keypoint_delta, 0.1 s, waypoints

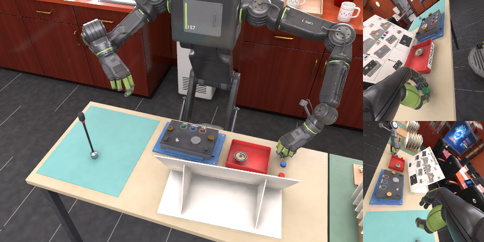R -224 704 903, 0 100 0, 66 0 -75, 31, tips 15 24 124, 24 70 125, 6 70 125, -10 40 66, -21 40 59. L 395 968 811, 0 100 0, 96 0 28, 15, tips 15 -32 124, 24 -62 126, 6 -62 125, -10 -40 63, -21 -40 57. Base. Camera 1789, -1 69 72, 100 2 0

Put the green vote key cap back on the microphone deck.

R500500500500500501499500500t500500500i500499500m500499500l499500499 L500493501485500495513499503t501491498i500506498m500503499r500500498l500500500 B500500500
